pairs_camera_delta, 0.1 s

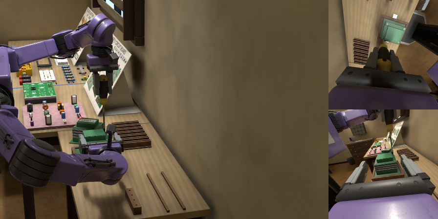R -205 93 1665, -27 -34 90, 96 -8 26, 94. L -204 -64 1765, -1 94 35, -94 11 -32, 32. Base. Camera 1591, 2 -94 -35

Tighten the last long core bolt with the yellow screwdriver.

R: position x=+0 y=+0 z=+0 | L: position x=+1 y=+0 z=+0 rotation rx=-0.1 ry=+0.1 rz=+0.5 grip=-32 | base forward=+0 left=+0 turn_left=+0.0
